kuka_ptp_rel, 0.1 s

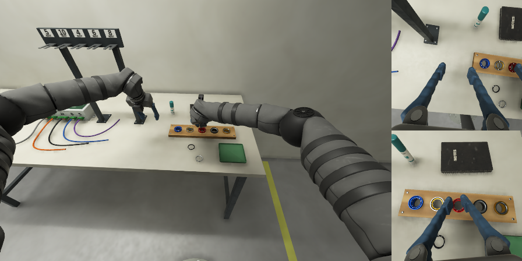R joints 84 5 -107 63 -143 65 -136, 750 20 872, 61 3 -79, 21 -97 13, 21. L joints 93 42 -101 81 -123 76 -158, 705 282 945, 38 0 -93, 0 -100 0, 60. Camera 102 5 1431, 72 5 -69, 7 -100 0

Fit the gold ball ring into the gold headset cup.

R: PTP_REL {A1 -0.30, A2 -1.27, A3 0.02, A4 -1.65, A5 1.06, A6 -1.11, A7 -2.20}
